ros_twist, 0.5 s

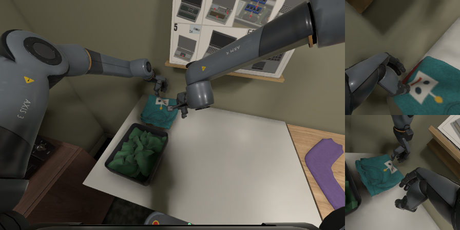R 530 -44 156, 8 1 -100, 98 17 8, 37, tips 17 20 123, 26 73 125, 6 74 124, -15 73 121. L 722 69 112, -1 2 -100, -87 50 2, 38, tips 17 -19 123, 26 -74 125, 6 -74 125, -15 -74 121. Base. Head 0 49. Camera 128 0 587, 66 0 -75, 0 -100 0

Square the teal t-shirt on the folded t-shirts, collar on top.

right_twist: {linear: {x: 0.000, y: 0.000, z: 0.000}, angular: {x: 0.00, y: 0.00, z: 0.00}}
right_gripper: {position: 0.037}
right_thumb: {thumb_x: 0.000, thumb_y: 0.000, thumb_z: 0.000}
right_index: {index_x: 0.000, index_y: 0.000, index_z: 0.000}
right_middle: {middle_x: 0.000, middle_y: 0.000, middle_z: 0.000}
right_ring: {ring_x: 0.000, ring_y: 0.000, ring_z: 0.000}
left_twist: {linear: {x: 0.009, y: 0.000, z: -0.020}, angular: {x: 0.02, y: 0.04, z: 0.13}}
left_gripper: {position: 0.022}
left_thumb: {thumb_x: 0.000, thumb_y: -0.011, thumb_z: -0.001}
left_index: {index_x: -0.001, index_y: 0.007, index_z: 0.000}
left_middle: {middle_x: 0.000, middle_y: 0.006, middle_z: -0.002}
left_ring: {ring_x: 0.000, ring_y: 0.000, ring_z: 0.000}
cmd_vel: {linear: {x: 0.000, y: 0.000}, angular: {z: 0.000}}
head: {pan: 0.00, tilt: 0.00}
